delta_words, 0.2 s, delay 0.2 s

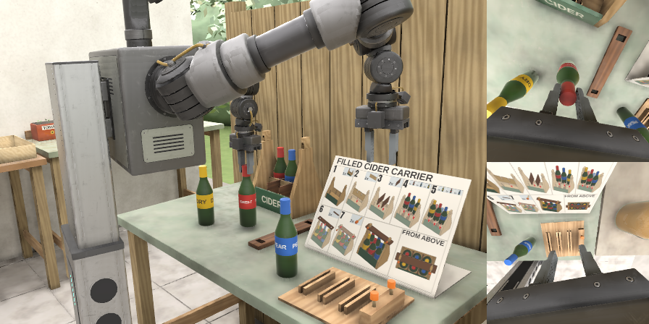R 311 253 1025, 1 100 -1, 79 -1 -62, 42. L -8 384 1480, -1 100 0, 68 0 -74, 28. Camera 592, -1 23 97, 100 5 0

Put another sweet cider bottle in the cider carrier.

R left 1 near 1 tipaway 0 L right 33 up 59 away 53 cw 2 close 28
